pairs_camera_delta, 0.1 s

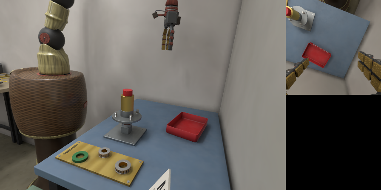R 130 -237 846, -6 96 28, -2 -28 96, 132. Base. Camera 378, 6 -96 -28

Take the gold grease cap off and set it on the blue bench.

position x=-16 y=+12 z=-16 rotation rx=-0.1 ry=+0.0 rz=+0.1 grip=-40 | base forward=+0 left=+0 turn_left=+0.0
